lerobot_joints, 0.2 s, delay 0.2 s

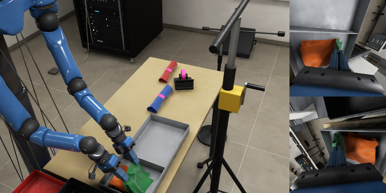R joints -5 19 80 4 -58 -87, 691 -147 93, 64 11 -76, -77 1 -64, 3. L joints -27 31 63 -13 -60 -62, 687 -44 92, 58 -7 -81, 81 -1 58, 7. Torso joints 782. Base. Camera 1206 -812 1165, -40 69 -60, 89 46 -6
{"right_j1.pos": -5.3, "right_j2.pos": 18.7, "right_j3.pos": 79.6, "right_j4.pos": 3.6, "right_j5.pos": -58.1, "right_j6.pos": -87.4, "right_grip.pos": 4, "left_j1.pos": -27.0, "left_j2.pos": 30.5, "left_j3.pos": 62.7, "left_j4.pos": -13.3, "left_j5.pos": -59.5, "left_j6.pos": -61.9, "left_grip.pos": 8, "t1.pos": 782.5, "forward.pos": 0.0, "left.pos": 0.0, "turn_left.pos": 0.0}

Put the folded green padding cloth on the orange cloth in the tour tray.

{"right_j1.pos": -5.6, "right_j2.pos": 16.0, "right_j3.pos": 80.7, "right_j4.pos": 3.4, "right_j5.pos": -55.9, "right_j6.pos": -87.3, "right_grip.pos": 0, "left_j1.pos": -27.7, "left_j2.pos": 27.8, "left_j3.pos": 64.4, "left_j4.pos": -14.2, "left_j5.pos": -58.4, "left_j6.pos": -60.8, "left_grip.pos": 5, "t1.pos": 782.5, "forward.pos": 0.1, "left.pos": 0.0, "turn_left.pos": 0.0}
